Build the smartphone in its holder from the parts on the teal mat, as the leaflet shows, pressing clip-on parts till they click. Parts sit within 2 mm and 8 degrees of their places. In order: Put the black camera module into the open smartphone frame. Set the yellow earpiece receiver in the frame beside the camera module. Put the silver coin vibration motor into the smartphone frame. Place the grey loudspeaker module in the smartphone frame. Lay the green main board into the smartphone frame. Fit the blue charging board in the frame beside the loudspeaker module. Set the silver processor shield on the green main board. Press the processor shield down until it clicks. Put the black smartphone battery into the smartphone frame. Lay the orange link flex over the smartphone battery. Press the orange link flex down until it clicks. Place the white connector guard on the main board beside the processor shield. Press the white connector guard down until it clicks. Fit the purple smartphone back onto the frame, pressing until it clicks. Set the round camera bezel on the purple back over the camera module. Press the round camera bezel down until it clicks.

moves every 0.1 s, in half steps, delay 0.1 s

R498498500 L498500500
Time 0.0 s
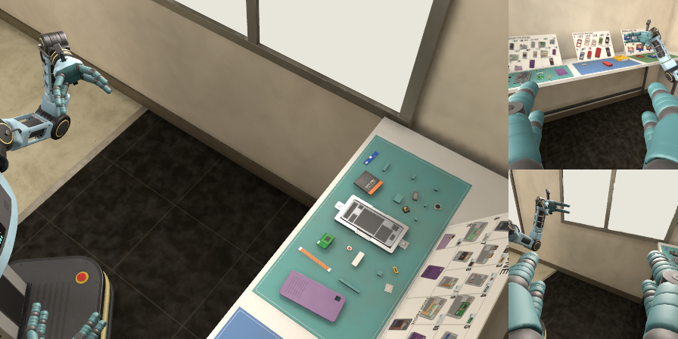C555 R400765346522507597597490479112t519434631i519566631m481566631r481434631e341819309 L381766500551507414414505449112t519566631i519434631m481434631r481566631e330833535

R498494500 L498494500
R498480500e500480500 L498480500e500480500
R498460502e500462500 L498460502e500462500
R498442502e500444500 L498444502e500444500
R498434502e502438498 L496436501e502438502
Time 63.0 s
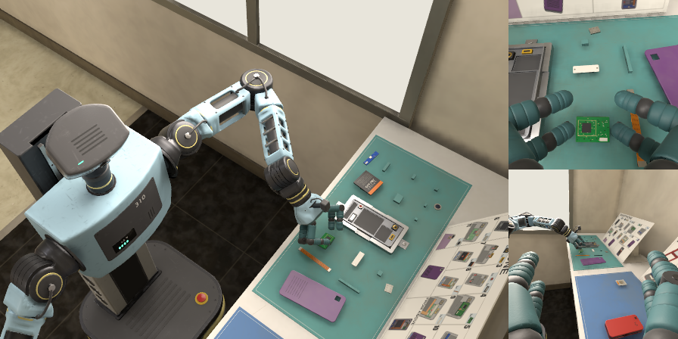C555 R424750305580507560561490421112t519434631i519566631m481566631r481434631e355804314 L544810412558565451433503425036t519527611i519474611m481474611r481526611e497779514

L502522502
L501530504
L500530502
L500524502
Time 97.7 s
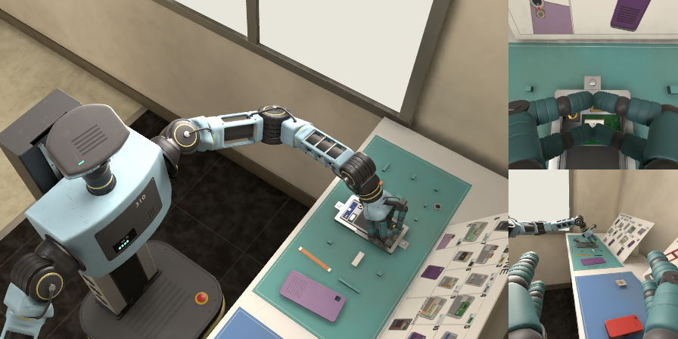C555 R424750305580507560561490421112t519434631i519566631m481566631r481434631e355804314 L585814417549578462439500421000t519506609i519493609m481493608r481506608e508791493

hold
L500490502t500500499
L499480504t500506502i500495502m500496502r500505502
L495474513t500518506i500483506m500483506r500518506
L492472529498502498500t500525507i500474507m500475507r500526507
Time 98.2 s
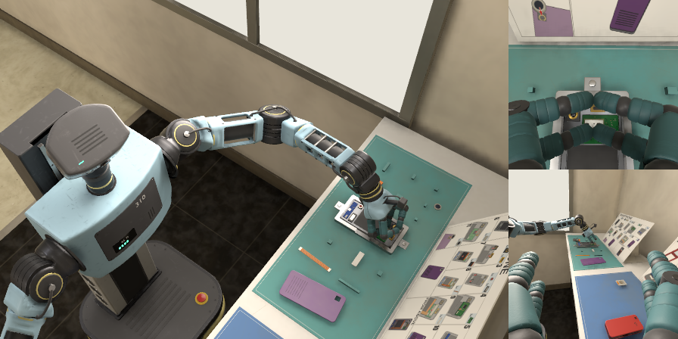C555 R424750305580507560561490421112t519434631i519566631m481566631r481434631e355804314 L585812417549578462439500421007t519512611i519489610m481489610r481511610e508791493

L488472551497504495500t500521505i500477506m500477506r500523506
L486474573493506493500
L482476594492508490500
L479480610490510490500i500498500m500498500r500502500
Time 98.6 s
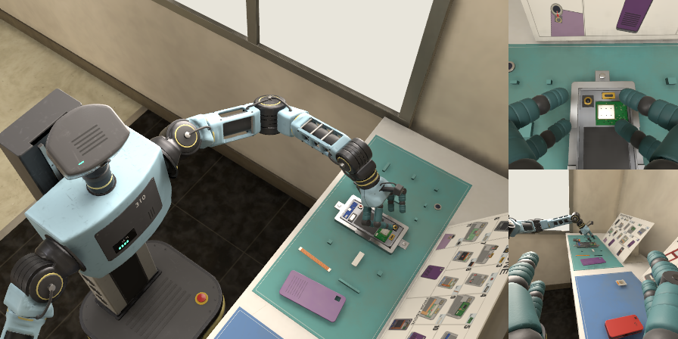C555 R424750305580507560561490421112t519434631i519566631m481566631r481434631e355804314 L583808427551575458437500423049t519532616i519468616m481468616r481532616e504787503

L475482620490512490500
L473486619490512490500
L475490611492510490500
L479498600491508492500m500499500
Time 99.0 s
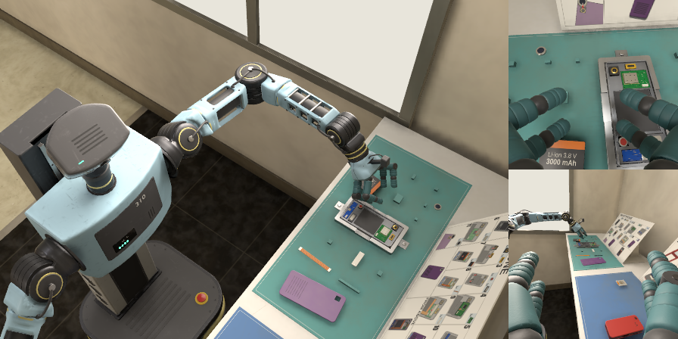C555 R424749305580507560561490421112t519434631i519566631m481566631r481434631e355804314 L579806445553570451432500427049t519532616i519467616m481468616r481532616e491770520

L484506583493506495500
L490514565495504495500
L494516542496502497500
L496514524
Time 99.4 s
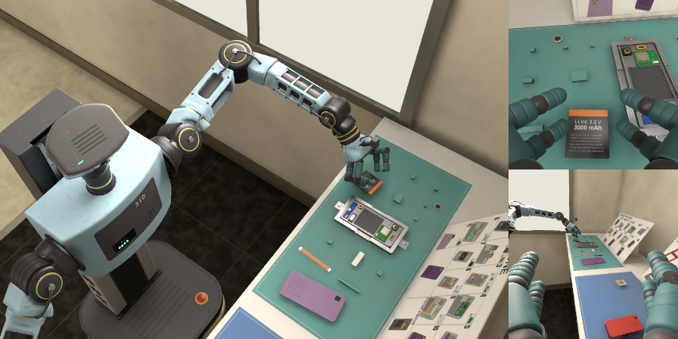C555 R424750305580507560561490421112t519434631i519566631m481566631r481434631e355804314 L577807456553566448430500429049t519532616i519467616m481468616r481532616e483761524

L498508510
hold
hold
hold
hold
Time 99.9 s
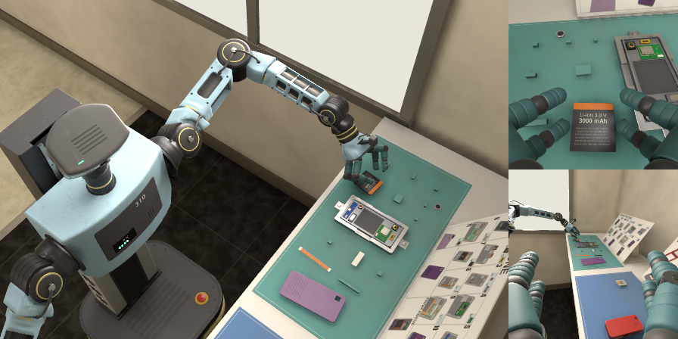C555 R424750305580507560561490421112t519434631i519566631m481566631r481434631e355804314 L577809457553566447430500429049t519532616i519467616m481468616r481532616e482761524

L498512500500502500500
L498522500
L498530498
L498530500
L500524500
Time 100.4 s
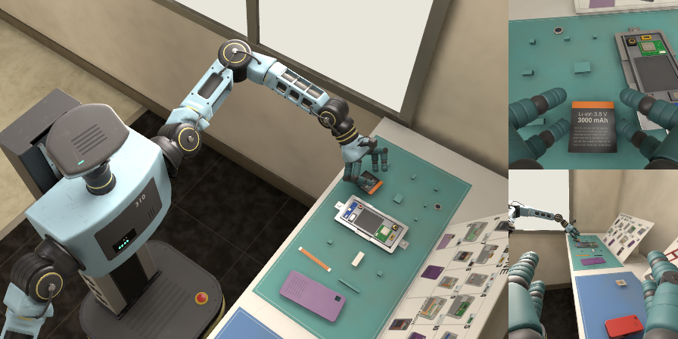C555 R424750305580507560561490421112t519434631i519566631m481566631r481434631e355804314 L577812457553566447429500429049t519532616i519467616m481468616r481532616e483762524

L500518502
L500512502
hold
L498502500
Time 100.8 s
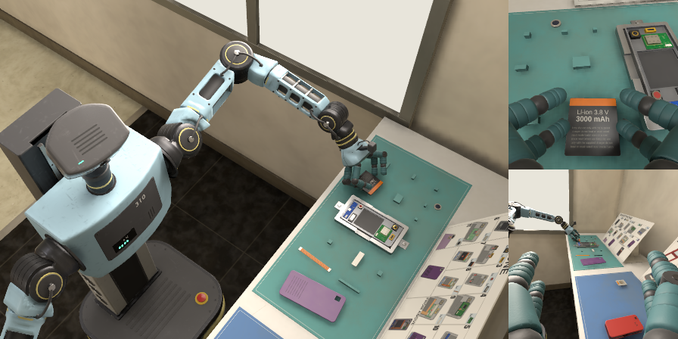C555 R424750305580507560561490421112t519434631i519566631m481566631r481434631e355804314 L577815457553566447429500429049t519532616i519467616m481468616r481532616e484762524

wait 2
Lm500499501
hold
Lr500501501
Lt500495496i500505496m500505496r500499500
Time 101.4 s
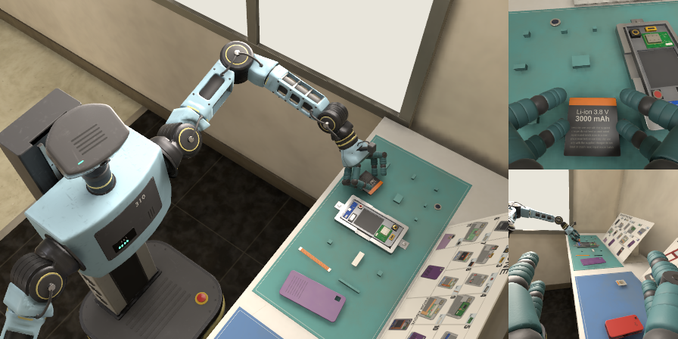C555 R424750305580507560561490421112t519434631i519566631m481566631r481434631e355804314 L577815457553566447429500429049t519532616i519467616m481467616r481532616e484762524

hold
Lt500495496i500505496m500505496r500499500
Lt500497497i500503497m500501499
Lt500497497i500503497
